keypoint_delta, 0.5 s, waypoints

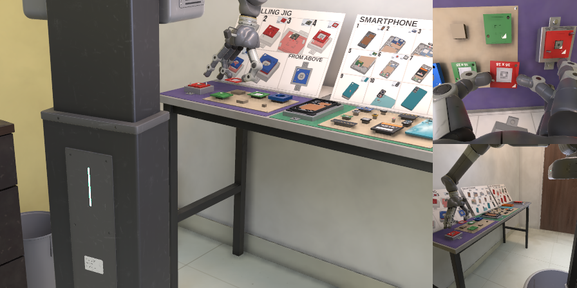R 73 386 1894, -17 97 -15, -73 -2 69, 44, tips 0 -36 159, 30 105 172, 0 31 160, -30 99 174. Base. Camera 438, 1 31 95, 100 -2 0

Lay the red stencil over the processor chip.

R409490523498500510515502485t500516493i500491504m500476489r500496501 B500500500
